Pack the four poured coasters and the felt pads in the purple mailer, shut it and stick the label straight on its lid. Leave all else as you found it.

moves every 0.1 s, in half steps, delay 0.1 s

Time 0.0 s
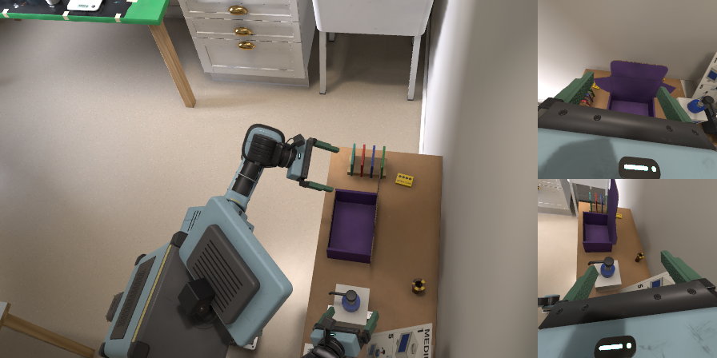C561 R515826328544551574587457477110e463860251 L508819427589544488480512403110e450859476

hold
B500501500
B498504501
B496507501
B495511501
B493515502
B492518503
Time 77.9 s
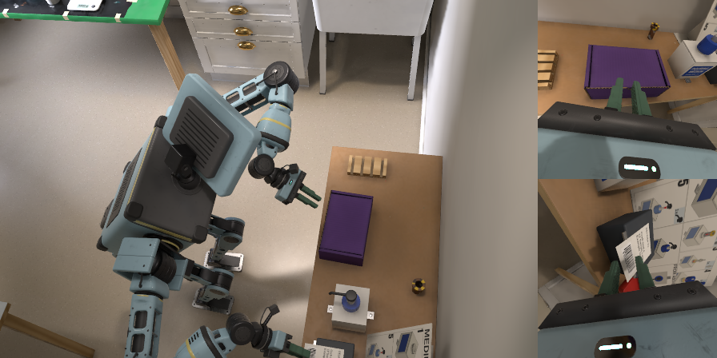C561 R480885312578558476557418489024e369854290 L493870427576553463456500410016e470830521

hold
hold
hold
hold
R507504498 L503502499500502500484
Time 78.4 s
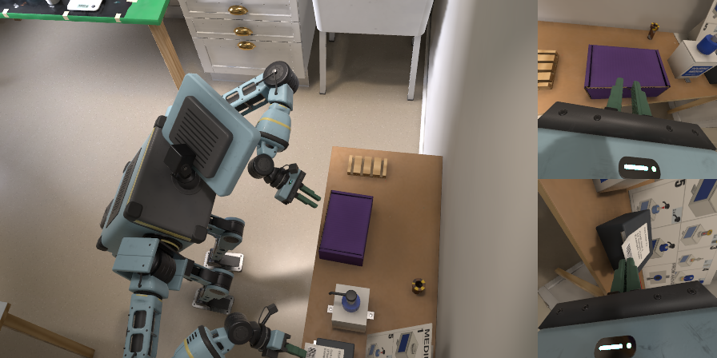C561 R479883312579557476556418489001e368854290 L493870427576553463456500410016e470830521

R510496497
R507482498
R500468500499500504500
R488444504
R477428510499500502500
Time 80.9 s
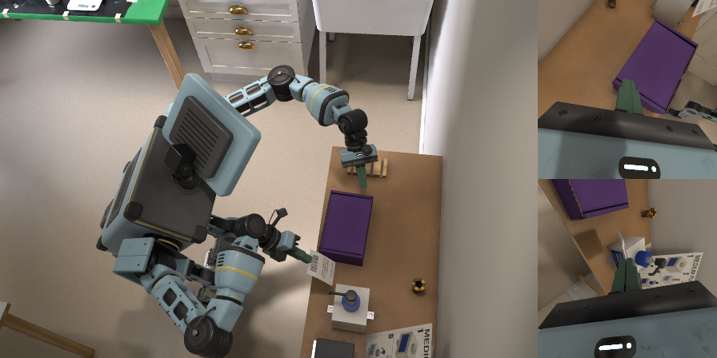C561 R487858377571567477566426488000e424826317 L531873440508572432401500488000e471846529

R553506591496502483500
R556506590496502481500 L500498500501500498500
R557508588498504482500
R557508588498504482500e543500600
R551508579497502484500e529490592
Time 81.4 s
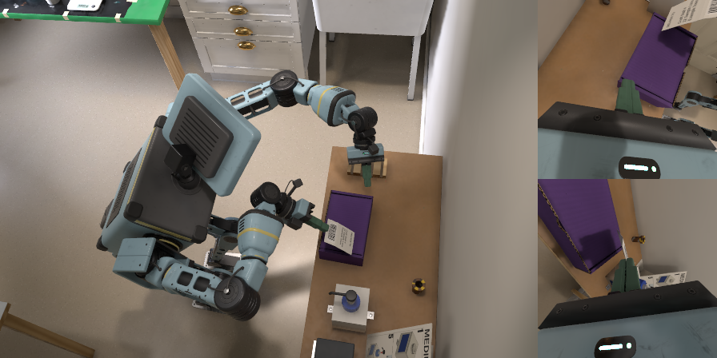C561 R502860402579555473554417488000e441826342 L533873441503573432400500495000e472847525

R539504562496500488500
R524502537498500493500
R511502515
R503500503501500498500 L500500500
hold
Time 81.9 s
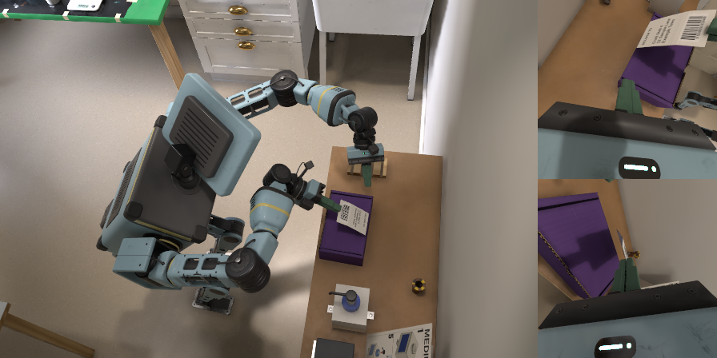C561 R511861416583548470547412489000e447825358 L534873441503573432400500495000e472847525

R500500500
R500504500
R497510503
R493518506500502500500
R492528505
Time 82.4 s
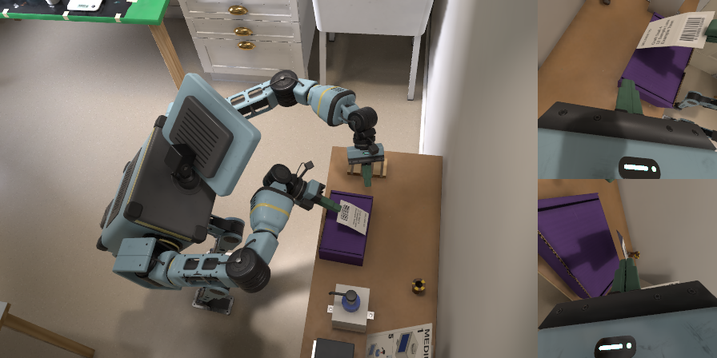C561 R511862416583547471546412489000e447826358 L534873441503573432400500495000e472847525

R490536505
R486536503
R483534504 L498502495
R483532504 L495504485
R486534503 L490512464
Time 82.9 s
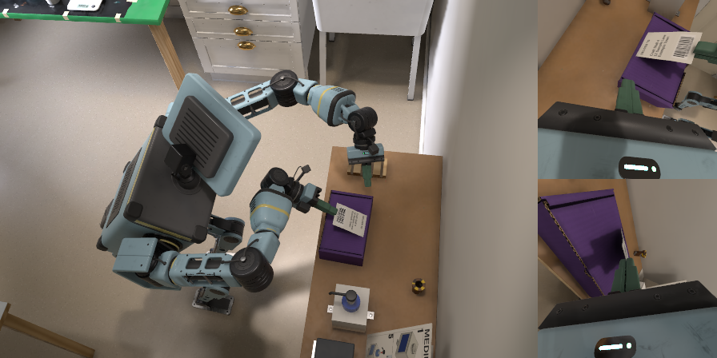C561 R508871417583547470546412489000e449830360 L533873441503573432400500495000e472847525

R489534502 L484520436
R489532500 L479526419
R491524501 L479528419498498499500
R495514502 L484528436
R499506502 L489526462
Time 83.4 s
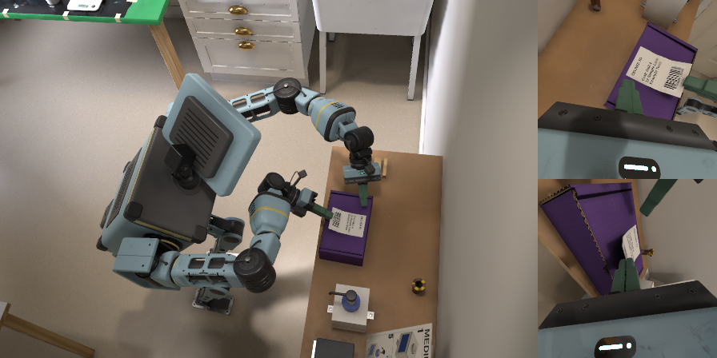C561 R504879418583547470546412489000e450834361 L529878424504573432400500494000e475848517

L494522481
L497518490500500500500
L498512493
hold
hold
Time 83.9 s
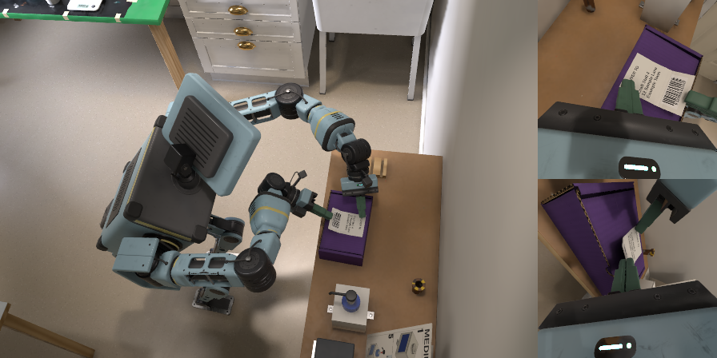C561 R504880418583547469546412489000e450834361 L528883419504573432400500494000e475850514

R500500500500500500514
hold
R500500500
hold
R496500500
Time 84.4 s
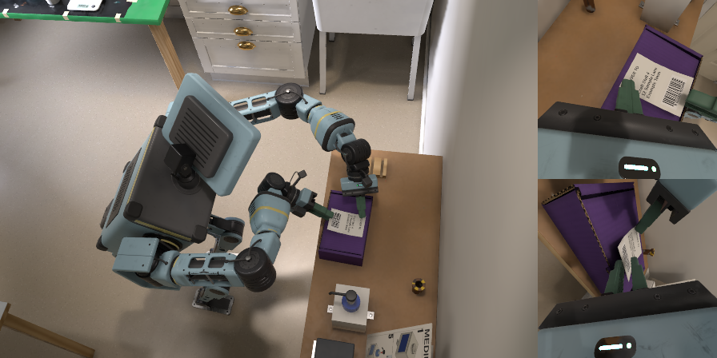C561 R504880418583547469546412489014e450834361 L527883418504573432400500494000e475851514

R486496503
R480492503504500500500
R481490499513502501500
R493490489526506499500
R515490478546508496500e490514441
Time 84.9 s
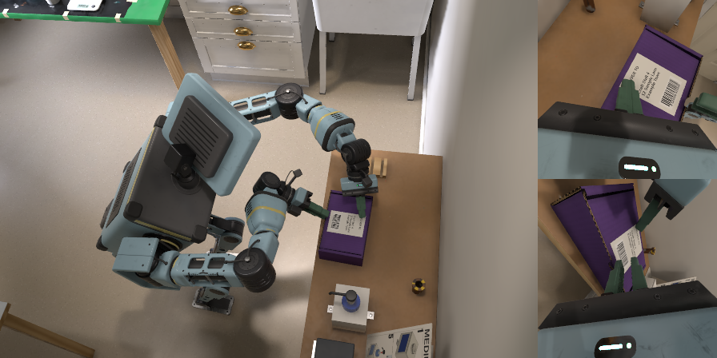C561 R500878419583548471546412485014e450834360 L527883418504573432400500494000e475851514

R535492470560512495500
R541494471565516499500
R541498477565520503500
R541504483565522510500
R541508488564524511500
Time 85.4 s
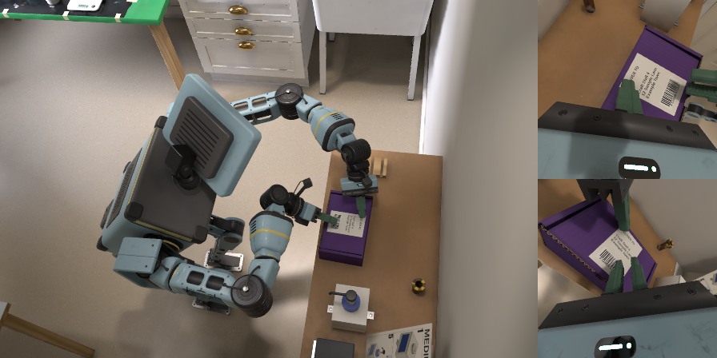C561 R508876412581558488539433437014e447842344 L527883418504573432400500494000e476851514

R540510490563526513500e493542474
R539510493562524513500e493542478
R537508493560522512500e493540480
R533512493548518510500
R526516493530512505500
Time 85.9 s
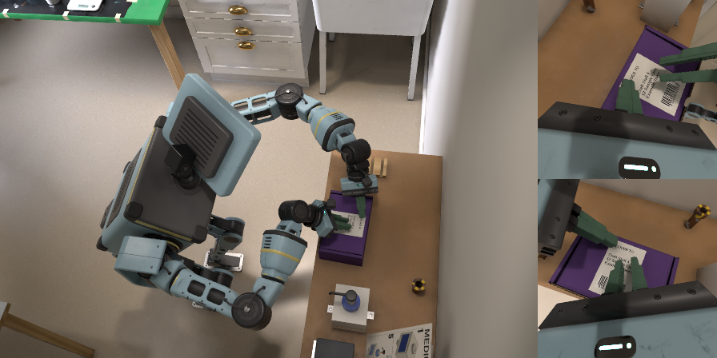C561 R518879410573568509525485404014e445854336 L527883418504573432400500494000e476851514

R516522497514506503500
R509518499
R504512500
hold
hold
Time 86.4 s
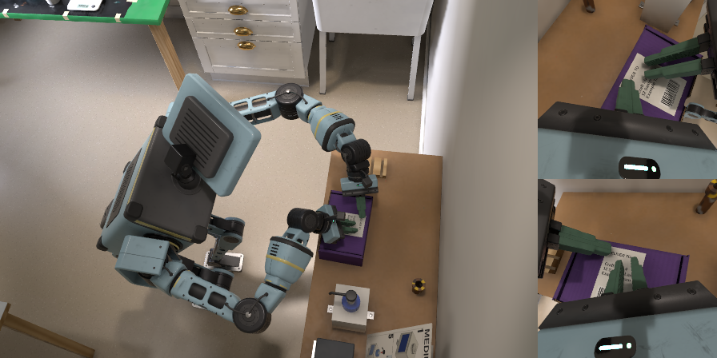C561 R522883409572568514519500402014e445859336 L527883418504573431400500494000e476851514

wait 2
R501504498
R501506498 L499510497
R500508500
R495510502 L501512498
R483510504
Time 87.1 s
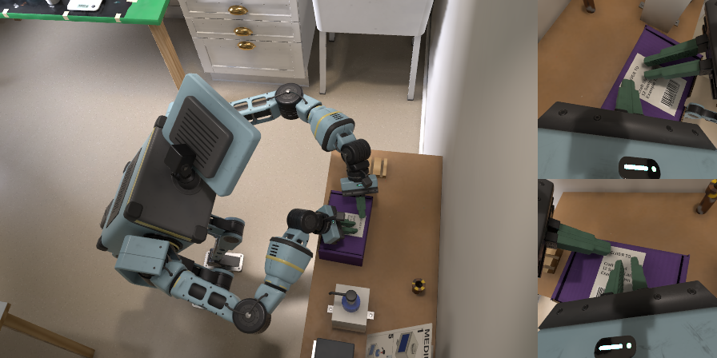C561 R522883408572568514519500402014e445859335 L527883418505573431400501494000e476851514

R471510508
R466510511
R469510508501500503500
R471508508
R471508508
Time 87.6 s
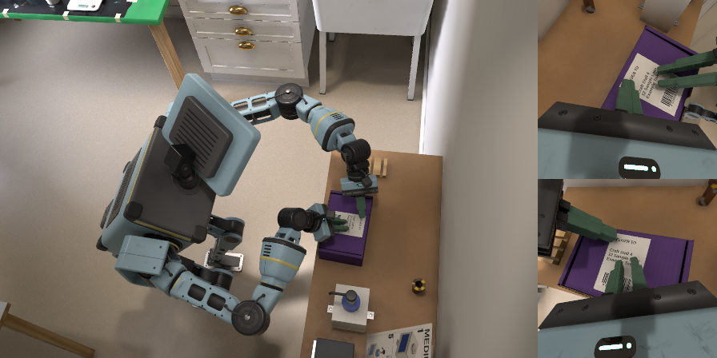C561 R515883411573567515520500402014e444860334 L527883418504573431400500494000e476851514

R471508508
R471508508
R469508510
R469508510 L501510498
R469508510
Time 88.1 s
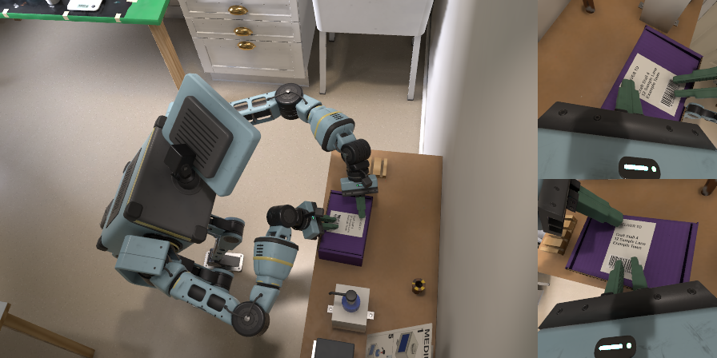C561 R507883413572567515520500402014e444861334 L527883418504573431400500494000e476851514

R474508507 L501512498
hold
hold
hold
R500486496499500502540 L501490503502500501540
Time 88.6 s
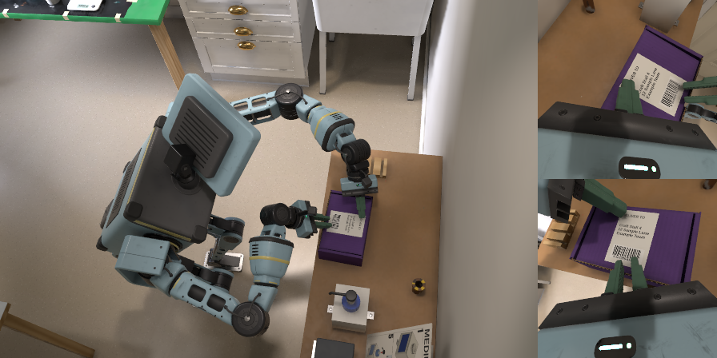C561 R502884415572567515520500402014e444861334 L527883418504573431400500494000e476851514

R498462489499500502540 L503466510502500501540
R489436472500500500540 L502436529500500500540
R475426458500500500530e478458462 L498424551500500500540
R462428441e466458449 L495428571500500500540
R456438430e456470441 L492436583499500502540
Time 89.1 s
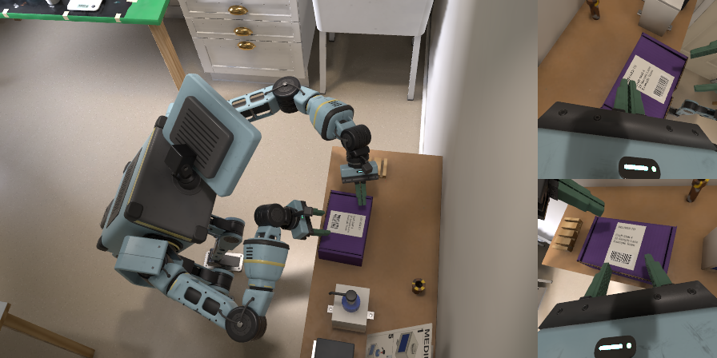C561 R499870408572568515520500402060e441855329 L527870426504573432400500494009e474846518

R452444424e449476438 L490442588499500502540
R453446427e445474441 L491444586500500500529
R462456441 L491456569
R473468458 L494468549
R487484478 L499484525
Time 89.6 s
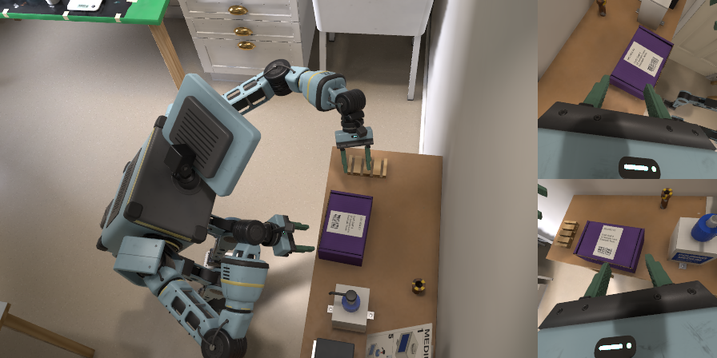C561 R487856390572568515520500402060e428848314 L525856447505573432400500494060e468841532

L501496509
hold
hold
hold
hold
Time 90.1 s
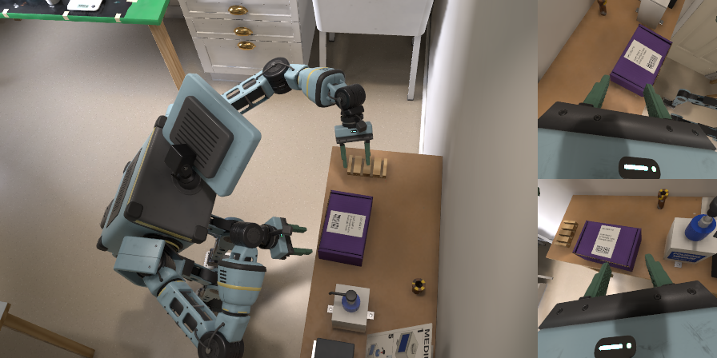C561 R486854388572568515520500402060e426847312 L525854449504573432400500494060e467840534

hold
hold
hold
hold
hold
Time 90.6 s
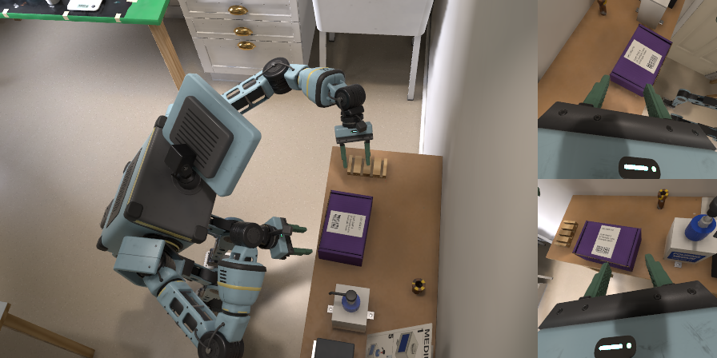C561 R486854388572568515520500402060e426847312 L525854449504573432400500494060e467840534

done
